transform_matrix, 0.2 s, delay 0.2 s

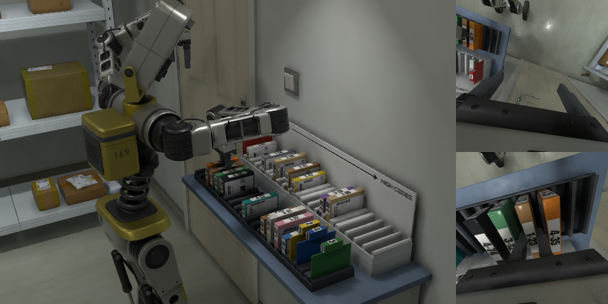R 353 12 84, 14 -2 -99, 12 99 0, 20. L 380 360 396, 0 0 -100, 0 100 0, 110. Base. Camera -590 -1447 941, 50 76 -41, 83 -56 -3
right matrix: -0.983 0.121 0.138 0.353 0.119 0.993 -0.018 0.012 -0.140 -0.001 -0.990 0.084; gripper: 0.020
left matrix: -1.000 -0.001 0.000 0.380 -0.001 1.000 -0.001 0.360 0.000 -0.001 -1.000 0.396; gripper: 0.110
base: 0.000 0.000 0.000

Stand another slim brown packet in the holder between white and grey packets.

right matrix: -0.983 0.120 0.139 0.353 0.119 0.993 -0.018 0.012 -0.140 -0.001 -0.990 0.117; gripper: 0.000
